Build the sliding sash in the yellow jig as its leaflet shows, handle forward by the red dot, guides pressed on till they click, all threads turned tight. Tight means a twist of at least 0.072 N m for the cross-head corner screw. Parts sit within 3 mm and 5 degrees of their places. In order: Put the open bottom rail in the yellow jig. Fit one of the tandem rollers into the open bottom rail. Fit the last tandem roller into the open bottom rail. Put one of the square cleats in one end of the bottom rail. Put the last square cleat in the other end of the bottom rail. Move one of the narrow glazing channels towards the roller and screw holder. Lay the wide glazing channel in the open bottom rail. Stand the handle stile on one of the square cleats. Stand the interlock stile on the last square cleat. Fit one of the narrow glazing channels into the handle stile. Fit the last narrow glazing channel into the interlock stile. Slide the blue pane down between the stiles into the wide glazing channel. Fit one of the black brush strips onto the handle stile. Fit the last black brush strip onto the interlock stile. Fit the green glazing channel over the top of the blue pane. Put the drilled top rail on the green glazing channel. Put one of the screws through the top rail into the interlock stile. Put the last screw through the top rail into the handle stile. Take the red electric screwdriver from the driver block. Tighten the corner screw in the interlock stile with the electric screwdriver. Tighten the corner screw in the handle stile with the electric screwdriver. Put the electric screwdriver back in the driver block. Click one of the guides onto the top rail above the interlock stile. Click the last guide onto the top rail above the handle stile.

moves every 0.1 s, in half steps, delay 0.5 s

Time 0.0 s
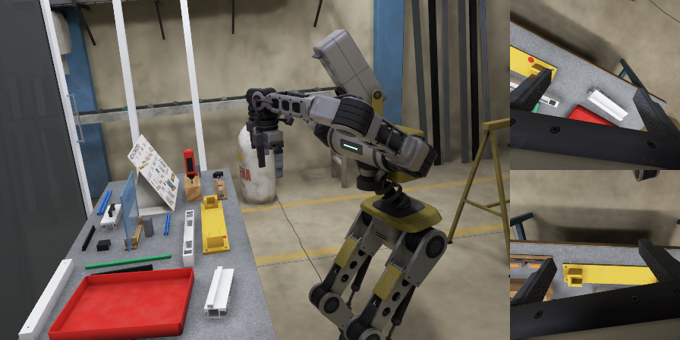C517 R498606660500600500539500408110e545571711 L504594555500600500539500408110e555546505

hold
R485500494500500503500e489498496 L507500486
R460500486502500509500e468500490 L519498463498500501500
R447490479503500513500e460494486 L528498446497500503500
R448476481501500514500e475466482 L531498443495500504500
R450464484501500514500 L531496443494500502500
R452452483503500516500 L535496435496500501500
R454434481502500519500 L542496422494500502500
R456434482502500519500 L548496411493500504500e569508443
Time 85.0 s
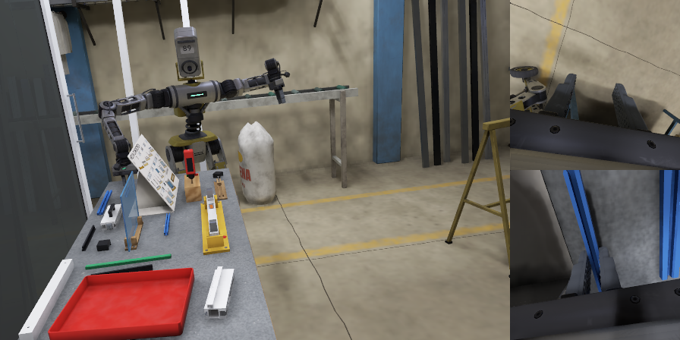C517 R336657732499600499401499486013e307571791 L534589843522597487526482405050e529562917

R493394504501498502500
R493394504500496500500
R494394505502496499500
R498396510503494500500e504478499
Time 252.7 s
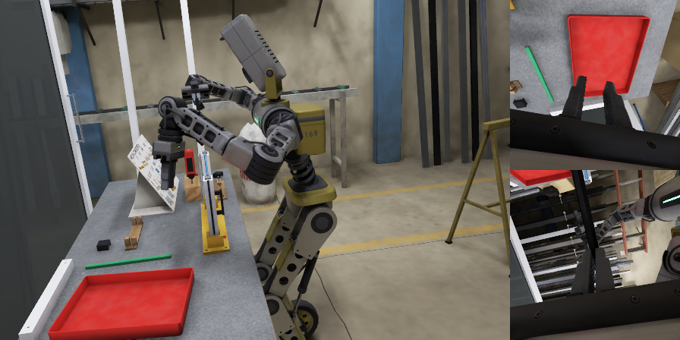C517 R440556672514526404599500514004e489566763 L432589527484597482485480403024e497570508

L505496579500464487500e448456538
L504496580501464486500e451460541
L505496581503466485500e456454544
L505494581504466486500e459460544
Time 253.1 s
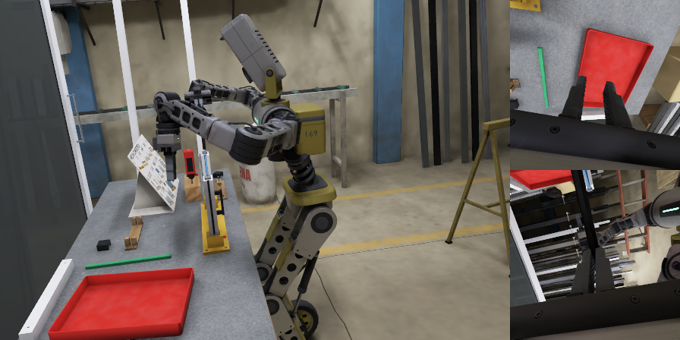C517 R440560674513526404599500513004e492567763 L433588543500598479508479402024e487558513

L505494581505464488500e459474544
L503496583505464488500e459484544
L503494583507466486500
L503494583508466488500
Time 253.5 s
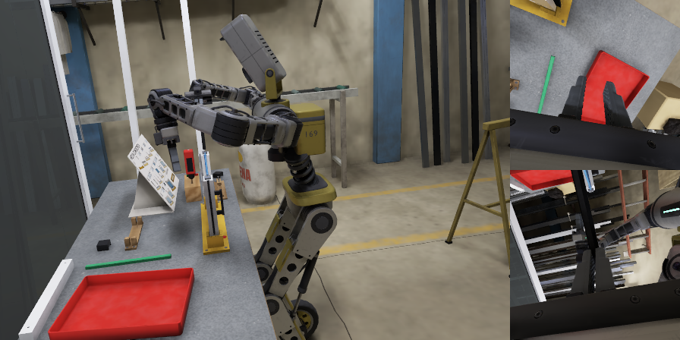C517 R440560674512526404599500513004e492567763 L434587561516597481531477408024e477548522

L503496583508464488500
L502496584508464488500
L502494584510466490500
L502494584510466490500
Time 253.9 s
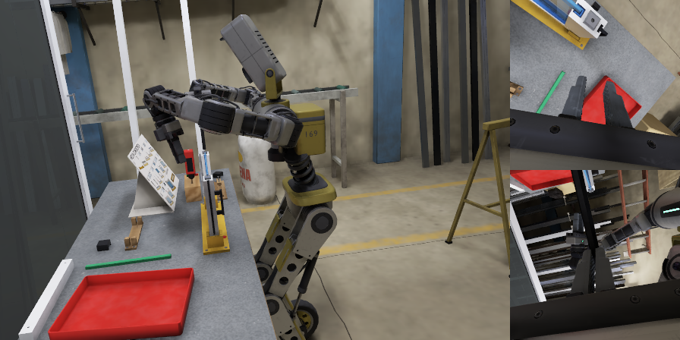C517 R440560674512526404599500513004e492567763 L435586579529595491552476418024e468543532

L502494584511464491500e481494531
L500494585511464491500e486494527
L497494585514464491500e486498527
L497494585515466493500
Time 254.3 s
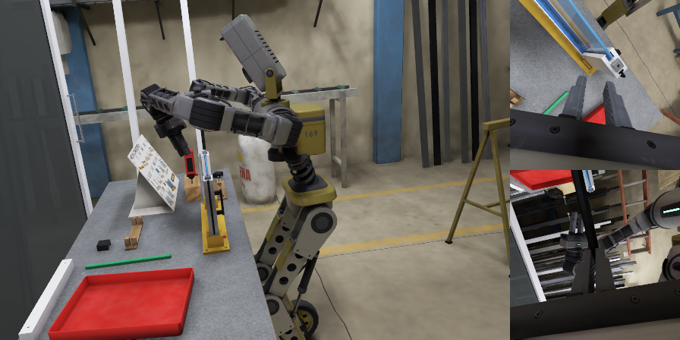C517 R440560674512526404599500513004e492567763 L436585597538592505570475433024e462543540

L497494585513466494500
L497494585513464494500
L497494585515464496500
L496492583515466496500
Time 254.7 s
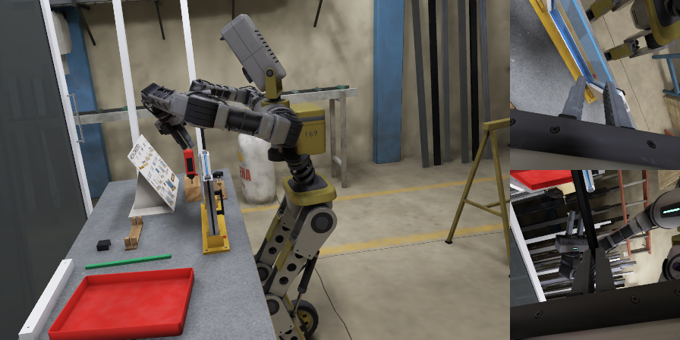C517 R441560674512526404599500513004e492567763 L436583616541588523584474452024e458542546

L496492583513466497500e494492521
L496494581513466497500e495488522
L497494575514468499500e497490518
L497496559512474498500e497494515
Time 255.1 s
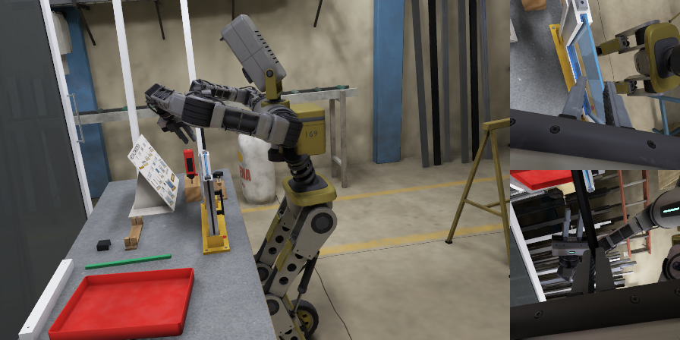C517 R440560674512526404599500513004e492567763 L435582634536583542593474473024e455543551

L496496542509482498500e499494511
L498498523504490499500e499496506
hold
hold
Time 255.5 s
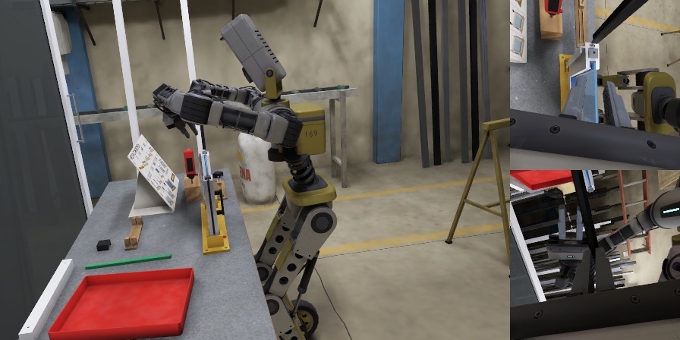C517 R440560674512526404599500513004e492567763 L434581652526578558596473494024e454541556

hold
hold
R498508501499500498500
R498516501499502498500
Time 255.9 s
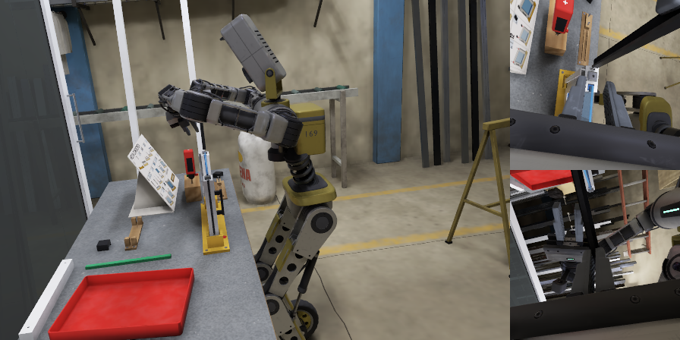C517 R440560674512526404599500513004e492566763 L434580658521575562596472502024e453540558

R500520500
R502518499
R500510500
R500504500
hold
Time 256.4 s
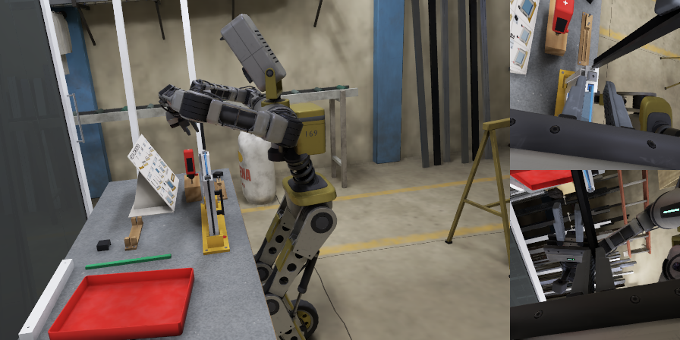C517 R440561674512526404599500513004e493567763 L434580657521575562596472501024e453540558

R500500500
R500504500
R500522500
R500544500
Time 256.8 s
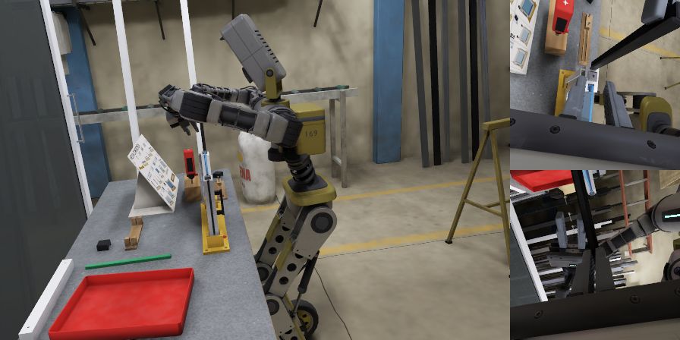C517 R440564674512525404599500512004e494567764 L434580657521575562596472501024e453540558

R500562500
R500574500
R500578500
R500576500
R500576500
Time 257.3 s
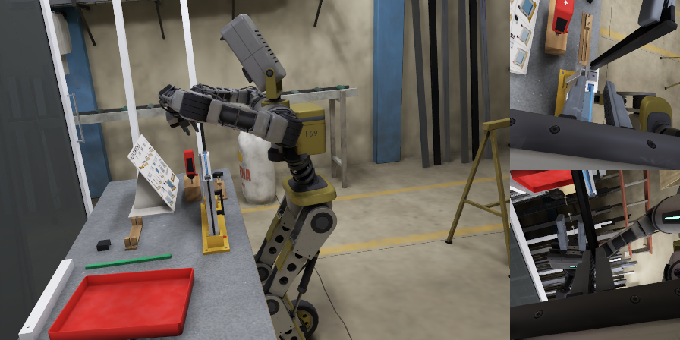C517 R440568674512525404599500512004e495567764 L434580657521575562596472501024e453540558

R498576501
R500576500
R500572500
R500560500
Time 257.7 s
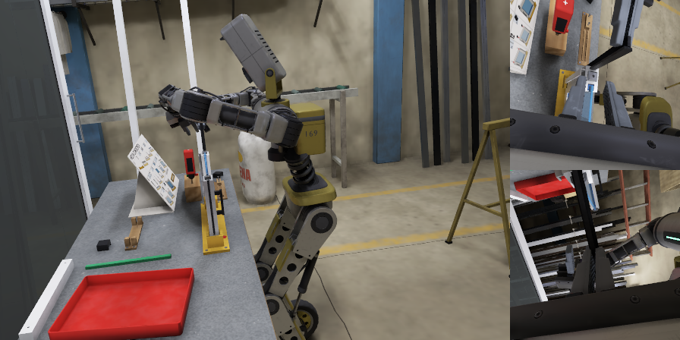C517 R440584674512525404599500512004e496567764 L434580657521575562596472501024e453540558

R500544500
R500532500
R500524500
R500514500
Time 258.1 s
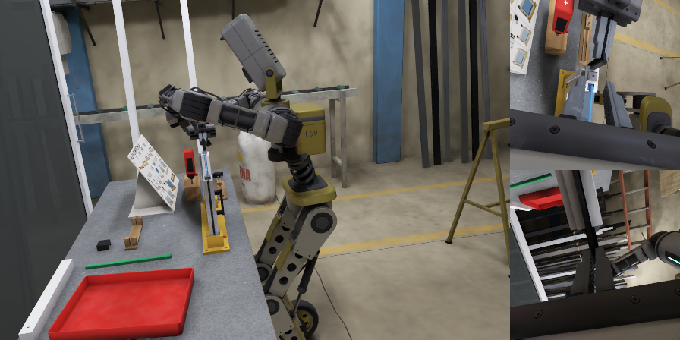C517 R440600674512525404599500512004e493569763 L434580657521575562596472501024e454540558

hold
hold
R500500500500500500520
hold
